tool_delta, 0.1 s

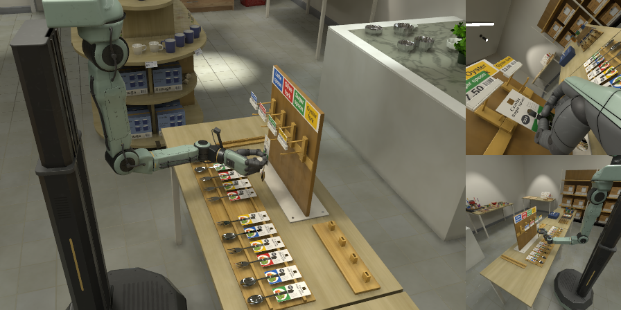R 152 992 1483, 96 0 27, 27 5 -96, 0, tips 22 44 129, 25 68 130, 8 54 76, -14 51 68. Base. Camera 1201, 1 55 83, 100 -2 0

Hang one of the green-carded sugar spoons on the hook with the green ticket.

R500499502501501500501t501505497i501495498m500499501r500499501 B500500500
